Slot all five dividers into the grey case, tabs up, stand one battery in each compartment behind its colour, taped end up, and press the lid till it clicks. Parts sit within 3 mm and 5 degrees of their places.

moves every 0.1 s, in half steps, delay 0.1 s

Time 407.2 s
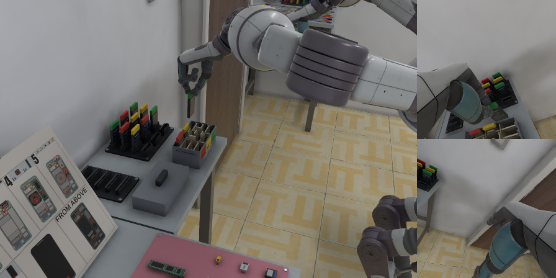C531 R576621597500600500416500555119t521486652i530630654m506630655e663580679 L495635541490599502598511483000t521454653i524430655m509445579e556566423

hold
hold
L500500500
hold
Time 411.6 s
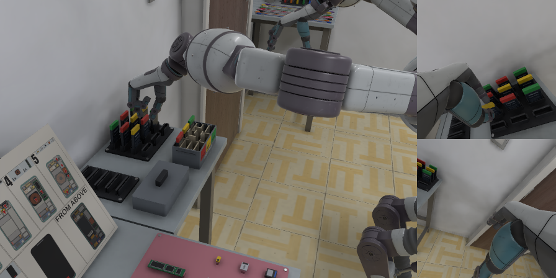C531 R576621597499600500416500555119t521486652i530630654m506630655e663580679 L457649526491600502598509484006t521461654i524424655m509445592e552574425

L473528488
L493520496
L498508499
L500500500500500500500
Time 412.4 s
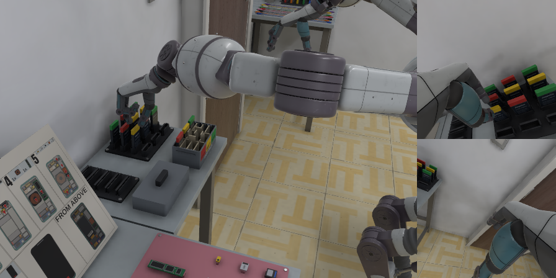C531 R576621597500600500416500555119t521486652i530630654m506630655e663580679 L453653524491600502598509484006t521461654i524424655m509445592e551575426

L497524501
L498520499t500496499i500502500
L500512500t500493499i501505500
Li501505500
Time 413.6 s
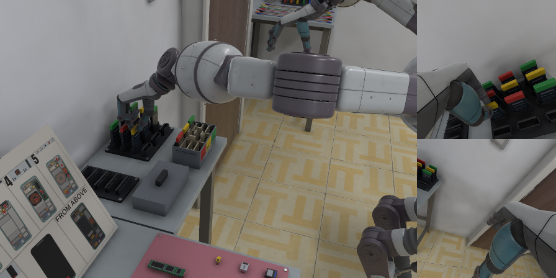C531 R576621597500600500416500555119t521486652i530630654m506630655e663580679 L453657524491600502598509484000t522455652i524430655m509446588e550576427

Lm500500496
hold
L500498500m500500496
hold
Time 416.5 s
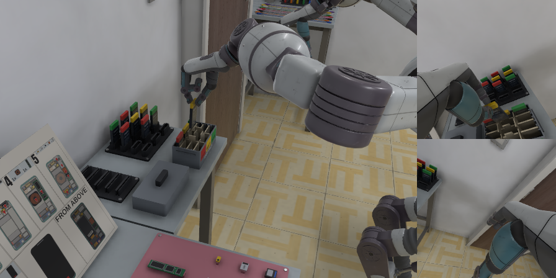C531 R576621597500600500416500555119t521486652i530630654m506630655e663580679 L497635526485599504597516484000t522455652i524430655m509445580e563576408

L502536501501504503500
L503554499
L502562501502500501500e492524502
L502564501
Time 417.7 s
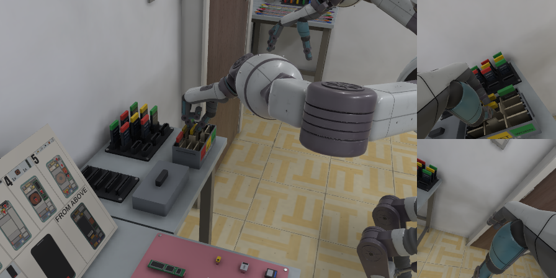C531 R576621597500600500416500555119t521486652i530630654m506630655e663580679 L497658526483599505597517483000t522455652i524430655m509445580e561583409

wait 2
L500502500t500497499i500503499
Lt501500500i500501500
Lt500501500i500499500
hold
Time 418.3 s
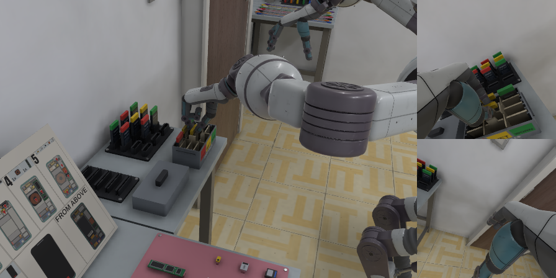C531 R576621597500600500416500555119t521486652i530630654m506630655e663580679 L497658526483598505597517483000t522455652i524429655m509445580e560583409

L501500498t500501500i500499500
L503496499t500501500i500498500
L503488499t500504500i499496500
L503478499t500503500i499496500
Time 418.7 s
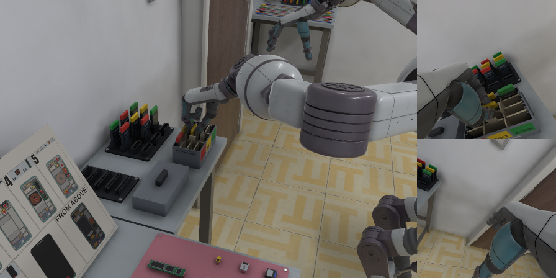C531 R576621597500600500416500555119t521486652i530630654m506630655e663580679 L498657526483598505597517483001t521457652i524427655m509445580e561583408

L498468499497500496500m500500502
L489462503496498491500i500499500m500499505
L463462514497498489500t500500501m500500506
L435470524498498490500t500501501
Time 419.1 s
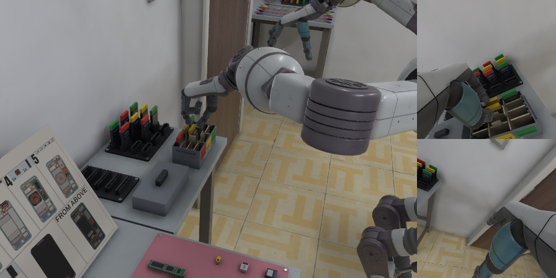C531 R576621596500600500416500555119t521486652i530630654m506630655e663580679 L497652526486599503598514483005t521459652i524424655m509445582e561580409

L411484532498500495500m500503506e468462560
L401494533m500501506e465470565
L398500534m500501505e464478567
L399500532e465482570
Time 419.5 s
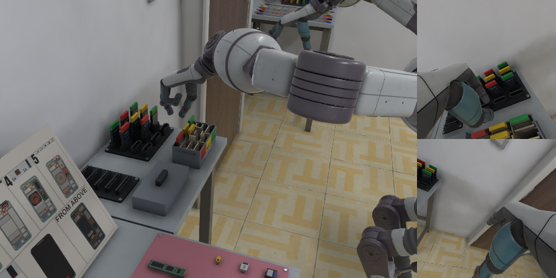C531 R576621597500600500416500555119t521486652i530630654m506630655e663580679 L478648533491600502598509483005t521460653i524424655m509446590e553571424

L407506530m499499502e468490564
L420514527e472498557
L448522517e479506539
L474526506
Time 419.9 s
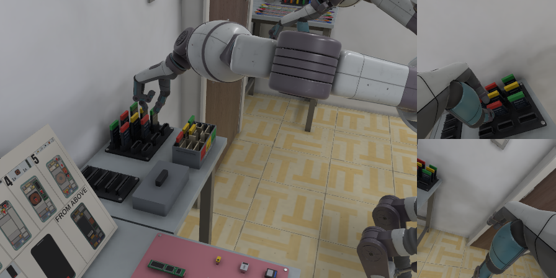C531 R576621597500600500416500555119t521486652i530630654m506630655e663580679 L461649539491600502598509483005t521460653i524424655m508446593e548569435

L493520501
hold
hold
L501500498500500500500
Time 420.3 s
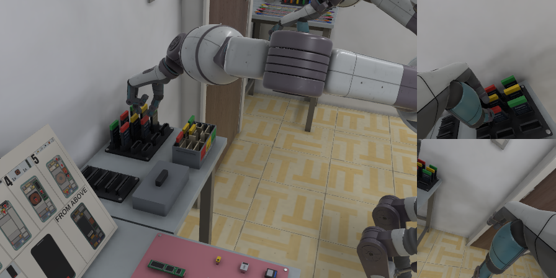C531 R576621597500600500416500555119t521486652i530630654m506630655e663580679 L458652540490600502598510483005t521460653i524424655m508445593e547571437

hold
hold
hold
hold
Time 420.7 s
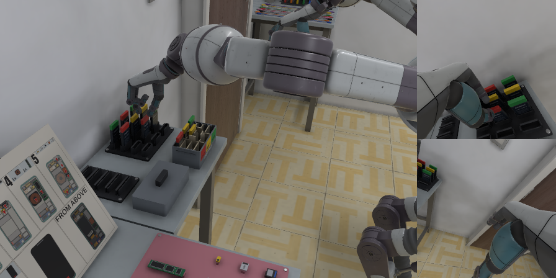C531 R576621597500600500416500555119t521486652i530630654m506630655e663580679 L458652540491600502598510483005t521460653i524424655m508445593e547571437

hold
hold
hold
hold
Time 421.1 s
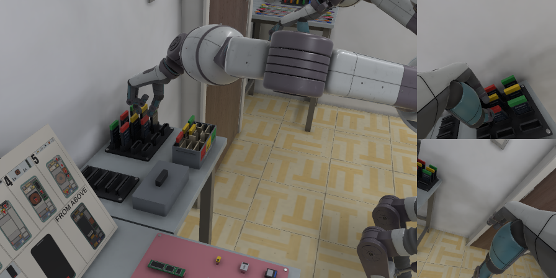C531 R576621597500600500416500555119t521486652i530630654m506630655e663580679 L458652540491600502598510483005t521460653i524424655m508445593e547571437

hold
L502510501
L502518501
L500522500
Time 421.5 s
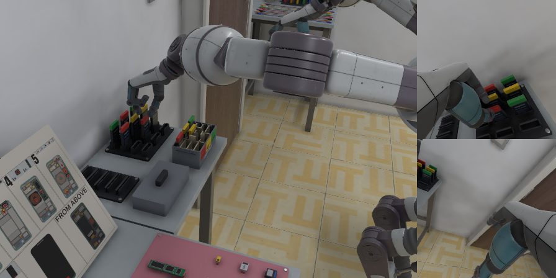C531 R576621597500600500416500555119t521486652i530630654m506630655e663580679 L459654540491600502598510483005t521460653i524424655m508445593e546571437

L499520502t500498500i500501500
L500514500t500495500i500504500
L500506500t500495500
Lt500495500i500504500
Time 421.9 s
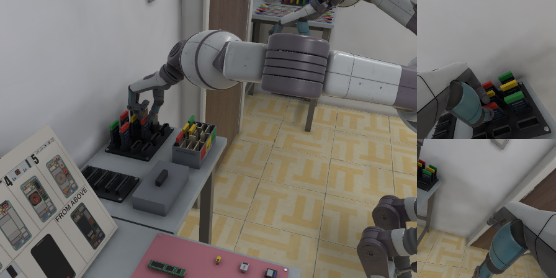C531 R576621597500600500416500555119t521486652i530630654m506630655e663580679 L458657540491600502598510483001t521457653i524426655m508445593e546572438

Lt500495500i501504500
Lt500499500i500501500
Lt500497499i500503499m500500499
Lt501494497i501507497m501501496
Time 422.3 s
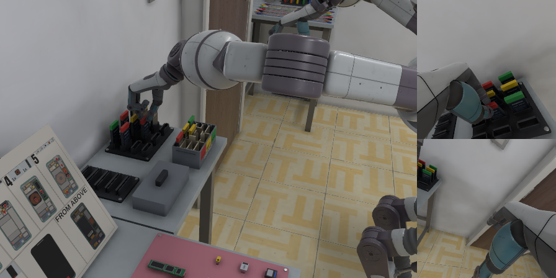C531 R576621597500600500416500555119t521486652i530630654m506630655e663580679 L458657540491600502598510483000t521455654i524428655m508445593e546572438

Lt501493497
Lt501492498i501507498m500500496
Lm500500496
L500496500m500500496
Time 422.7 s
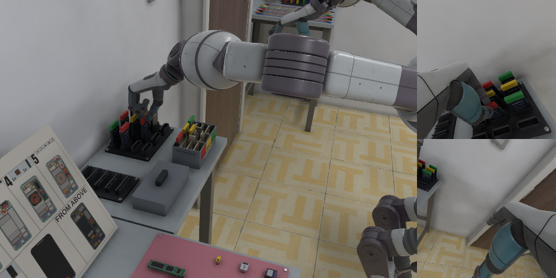C531 R576621597500600500416500555119t521486652i530630654m506630655e663580679 L458657540491600502598510483000t522454653i524429655m509446587e546572438

L500484500m500500496
L500466500
L500444500m500500496
L502426501
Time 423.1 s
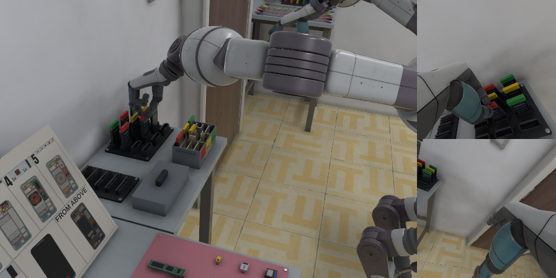C531 R576621597500600500416500555119t521486652i530630654m506630655e663580679 L458653540491600502598510483000t522453653i524429655m509446584e546571437

L505410498m500500496
L514406491
L537428472499500502500m500499498e528490452
L562458452501500503500e536512424
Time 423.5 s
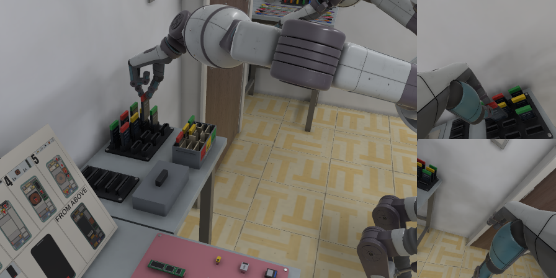C531 R576621597500600499416500555119t521486652i530630654m506630655e663580679 L462633538490599502598511483000t522453653i524429655m509445579e551565432

L579486438503500504500e543532407
L584496436503500504500e545542406
L586502437501500503500e546552409
L583502438499500502500
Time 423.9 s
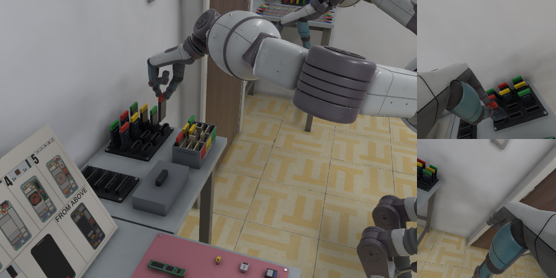C531 R576621596500600500416500555119t521486652i530630654m506630655e663580679 L479631525486599504598515483000t522453653i524429655m509445579e561573412

L579508440499500502500
L568512448499500502500
L546520465
L522526484
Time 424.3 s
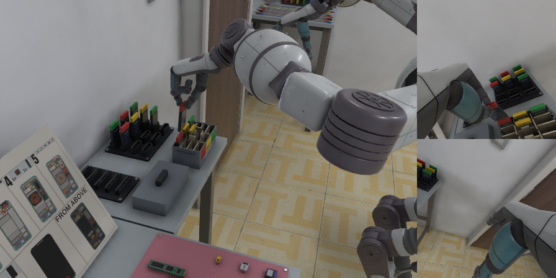C531 R576621596499600500416500555119t521486652i530630654m506630655e663580679 L492633514484599505597517483000t522453653i524429655m509445579e569586398

L506520497
hold
hold
hold
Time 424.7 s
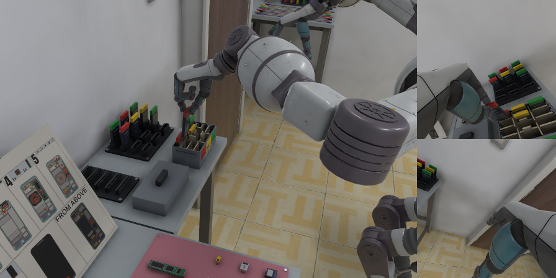C531 R576621597500600500416500555119t521486652i530630654m506630655e663580679 L493635514484599504597516483000t522453653i524429655m509445579e569587398

L502514501
L504530502498500499500
L503546504
L501552503
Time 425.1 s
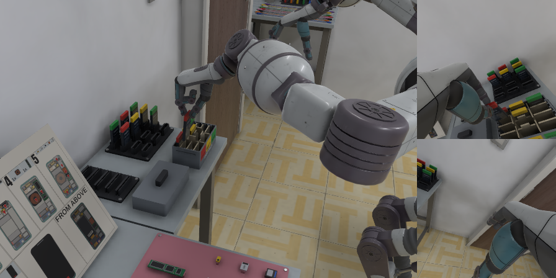C531 R576621597500600500416500555119t521486652i530630654m506630655e663580679 L494639514485599503597516483000t522453653i524429655m509445579e569587398

L501558498501498498500
L499558497
L499548497
L501536498
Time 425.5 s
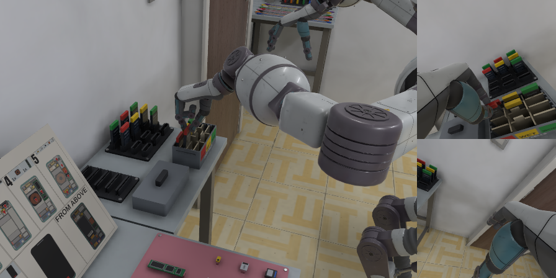C531 R576621597500600500416500555119t521486652i530630654m506630655e663580679 L494652514486599503598515484000t522453653i524429655m509445579e568589399

L500524500
L500518500
L500516500
L500514500
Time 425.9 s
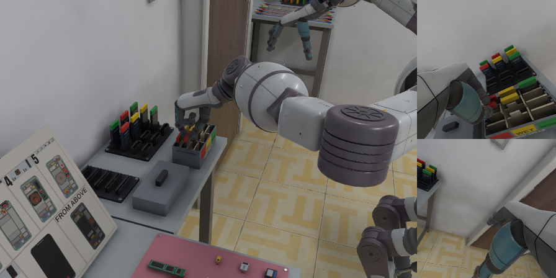C531 R576621597500600500416500555119t521486652i530630654m506630655e663580679 L494657514486599503598515484000t522453653i524429655m509445579e568590399

L500508500
hold
hold
L500504500t500496499i500504499
Lt500499500i500501500
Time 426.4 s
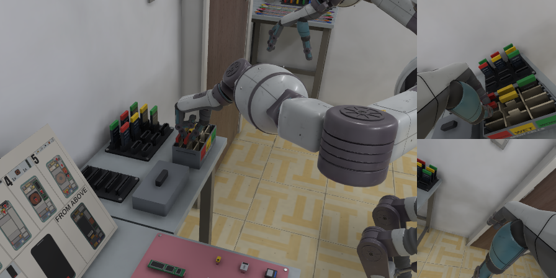C531 R576621597500600500416500555119t521486652i530630654m506630655e663580679 L494658514485599503598515484000t521453653i524429655m509445579e567590399

Lt500501500i500499500
hold
L501502498t500501500i500499500
L503496499t501501500i500499500
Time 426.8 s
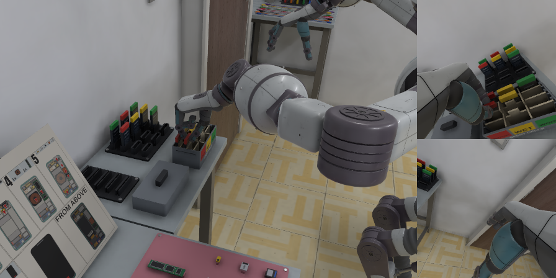C531 R576621597500600500416500555119t521486652i530630654m506630655e663580679 L494658514486599503598515484000t521455653i524427655m509445579e568590399

L503486499t500506500i499495500m500500501
L502476501t500507500i499494500m500500502
L499468502499500497500i500496500m500501509
L494464506498500495500t500501500i500501500m500501506e495484509
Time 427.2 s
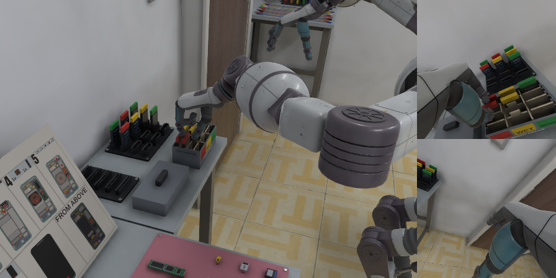C531 R576621597500600500416500555119t521486652i530630654m506630655e663580679 L494655514486599503598515484007t521461653i523422655m509445580e568590399

L478464529499500493500i500502500m500502506e476462532
L460470554499502493500m500501505
L446480576498502495500m500501504
L440494583m500500503
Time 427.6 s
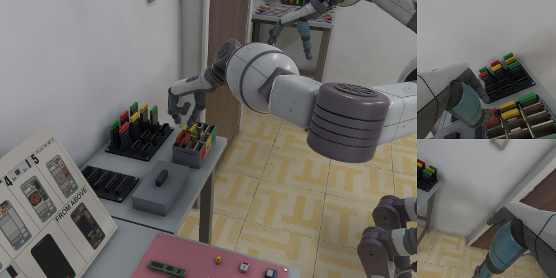C531 R576621596500600500416500555119t521486652i530630654m506630655e663580679 L487648523491600502598509483005t521461653i524423655m509447590e561578410

L436498586m500499502
L437500584
L437500584m500499502
L439500585e459480598
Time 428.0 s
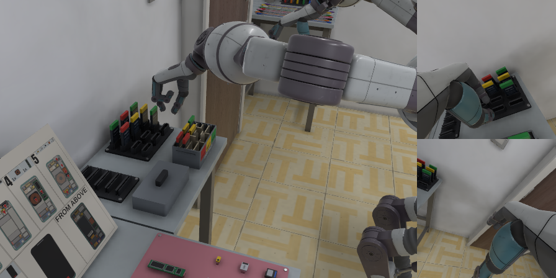C531 R576621597500600500416500555119t521486652i530630654m506630655e663580679 L474648541492600502598508483006t521461653i524423655m509446592e550567432

L442506578
L451514567
L467520541
L484526517
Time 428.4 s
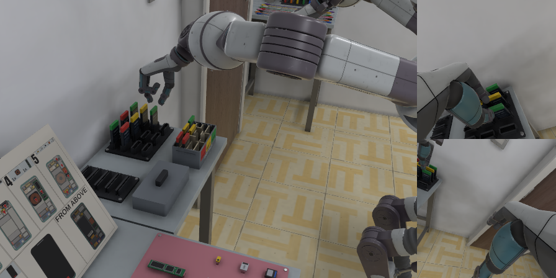C531 R576621597500600500416500555119t521486652i530630654m506630655e663580679 L465649555492600502598508483006t521461653i524423655m509446593e545565447

L496518500
L499506497
hold
hold
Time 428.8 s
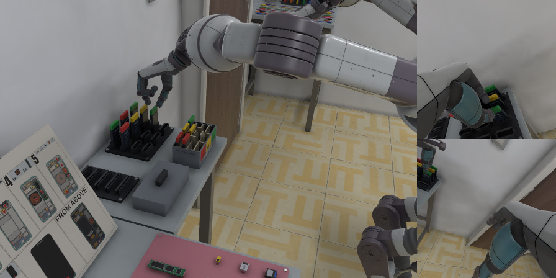C531 R576621596500600500416500555119t521486652i530630654m506630655e663580679 L463652556491600502598509483006t521461653i524423655m509446593e543566450

hold
hold
hold
L501510498
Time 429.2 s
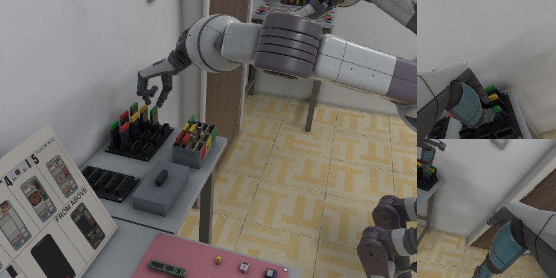C531 R576621597500600500416500555119t521486652i530630654m506630655e663580679 L463652556491600502598509483006t521461653i524423655m509446593e543567450

L501520498
L501524498
L498520499t500498500i500502500
L500512500t500494500i501505500
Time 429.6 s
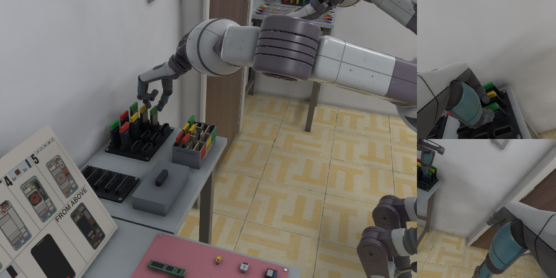C531 R576621597500600500416500555119t521486652i530630654m506630655e663580679 L464657555491600502598509483005t521460653i524424655m509446593e543568450

L500504500i501506500
L500500500t500494500i501506500
Lt500495500i501506500
Lt500497499i500503499
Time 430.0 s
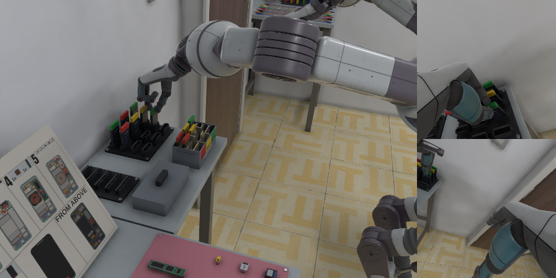C531 R576621597500600500416500555119t521486652i530630654m506630655e663580679 L464657555491600502598509483000t521455654i524429656m509446593e543568450

Lt501494497i501506497m500500497
Lt501492497i501508497m500501496
Lm500501496
Lm500500496
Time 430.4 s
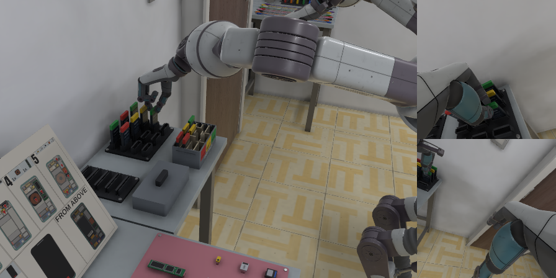C531 R576621597500600500416500555119t521486652i530630654m506630655e663580679 L463657555491600502598509483000t521454653i524430655m509447590e543568450

Lm500500496
L500496500t501492498m500500496
L500482500m500500496
L500462500
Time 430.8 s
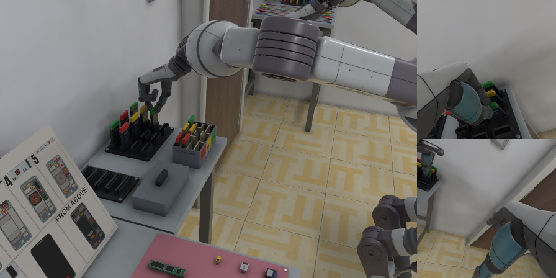C531 R576621597500600500416500555119t521486652i530630654m506630655e663580679 L463657555491600502598509483000t521455653i524430655m509447585e543568450

L502434501m500500496
L503414499
L514400494
L533406486499500502500m500498498e526470464
